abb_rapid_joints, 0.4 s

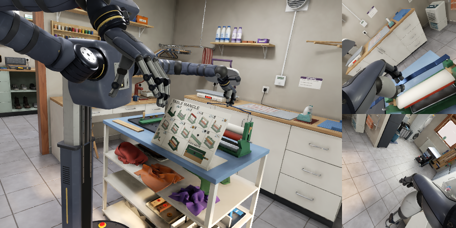R joints 41 119 -26 120 108 -58 17, 393 -444 416, 0 0 -100, 100 0 0, 96, tips 15 -12 123, 21 106 124, 4 106 125, -13 107 122, -28 104 102. L joints 89 63 -87 91 50 -89 85, 593 471 271, 2 4 -100, -54 -84 -4, 7, tips 15 -37 124, 23 -59 125, 7 -59 125, -10 -43 56, -22 -42 51. Torso joints 813. Base. Camera 579 -872 499, -24 94 -24, 96 27 10
T_ROB_R: MoveAbsJ [40.8,118.9,-26.5,119.7,107.5,-58.3,16.8], vmax, fine, tool0;
T_ROB_R: g_MoveTo 96.0;
T_ROB_R: Set_thumb [14.9,-12.1,123.1];
T_ROB_R: Set_index [21.1,105.7,124.2];
T_ROB_R: Set_middle [3.9,106.3,125.3];
T_ROB_R: Set_ring [-12.6,106.7,121.6];
T_ROB_R: Set_little [-28.2,104.4,102.2];
T_ROB_L: MoveAbsJ [89.2,63.1,-87.5,90.9,50.3,-88.7,84.9], vmax, fine, tool0;
T_ROB_L: g_MoveTo 6.7;
T_ROB_L: Set_thumb [14.9,-37.2,124.3];
T_ROB_L: Set_index [23.2,-58.8,125.1];
T_ROB_L: Set_middle [6.7,-59.0,125.1];
T_ROB_L: Set_ring [-10.3,-42.9,56.0];
T_ROB_L: Set_little [-22.0,-42.0,50.8];
Set_torso [812.9];
Set_base [0.0,0.0,0.0];

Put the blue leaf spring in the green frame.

T_ROB_R: MoveAbsJ [41.0,118.9,-26.6,119.7,107.6,-58.3,16.7], vmax, fine, tool0;
T_ROB_R: Set_thumb [14.9,-12.0,123.1];
T_ROB_L: MoveAbsJ [85.4,58.9,-88.0,87.8,48.3,-86.3,88.3], vmax, fine, tool0;
T_ROB_L: g_MoveTo 0.0;
T_ROB_L: Set_thumb [16.8,-56.9,116.8];
T_ROB_L: Set_index [22.4,-50.3,121.8];
T_ROB_L: Set_middle [5.3,-49.5,121.4];
T_ROB_L: Set_ring [-10.4,-43.5,55.9];
T_ROB_L: Set_little [-21.6,-41.9,50.7];
Set_base [-0.1,0.0,0.0];
